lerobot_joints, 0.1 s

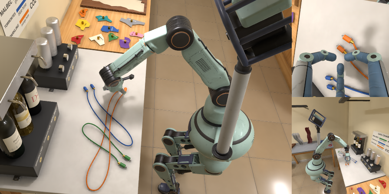R joints -20 27 102 -45 58 -48, 467 35 831, 8 -55 -83, -13 82 -55, 22, tips 0 -19 132, 16 9 133, -16 9 133. Torso joints 161. Base. Camera 122 913 1831, 13 -65 -75, -94 -33 12
{"j1.pos": -20.2, "j2.pos": 27.5, "j3.pos": 101.5, "j4.pos": -45.0, "j5.pos": 57.7, "j6.pos": -48.2, "grip.pos": 15, "thumb_x.pos": 0.0, "thumb_y.pos": -19.3, "thumb_z.pos": 132.5, "index_x.pos": 16.4, "index_y.pos": 9.3, "index_z.pos": 132.6, "middle_x.pos": -16.0, "middle_y.pos": 9.5, "middle_z.pos": 132.8, "t1.pos": 161.0, "forward.pos": 0.0, "left.pos": 0.0, "turn_left.pos": 0.0}

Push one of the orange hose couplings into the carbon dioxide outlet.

{"j1.pos": -19.2, "j2.pos": 28.5, "j3.pos": 102.7, "j4.pos": -46.8, "j5.pos": 54.8, "j6.pos": -47.8, "grip.pos": 15, "thumb_x.pos": 0.0, "thumb_y.pos": -19.2, "thumb_z.pos": 132.5, "index_x.pos": 16.1, "index_y.pos": 9.7, "index_z.pos": 132.9, "middle_x.pos": -16.1, "middle_y.pos": 9.7, "middle_z.pos": 133.0, "t1.pos": 160.9, "forward.pos": 0.1, "left.pos": 0.0, "turn_left.pos": 0.0}
